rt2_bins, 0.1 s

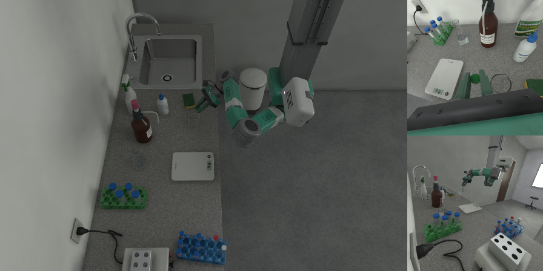R -27 -421 1124, 29 -70 -65, -92 -38 -1, 20. Base. Camera 974 -404 2329, -57 1 -82, 1 100 0

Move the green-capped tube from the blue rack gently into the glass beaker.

0 122 125 130 128 128 128 223 128 128 128
